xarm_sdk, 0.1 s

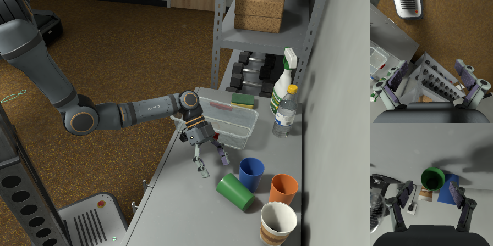R 489 -451 950, 6 -73 -68, 95 24 -17, 86. L 403 338 1340, 0 0 -100, 0 100 0, 106. Camera 119 -948 1678, 35 67 -66, 88 -47 -1
right.set_servo_cartesian([488.9, -450.7, 949.8, -165.6, 45.3, 114.6])
right.set_gripper_position(689)
left.set_servo_cartesian([402.8, 337.6, 1340.3, 180.0, -0.1, 180.0])
left.set_gripper_position(850)

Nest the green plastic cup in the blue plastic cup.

right.set_servo_cartesian([490.6, -457.5, 944.0, -165.4, 46.0, 114.3])
left.set_servo_cartesian([402.5, 337.8, 1340.4, 180.0, -0.1, 180.0])
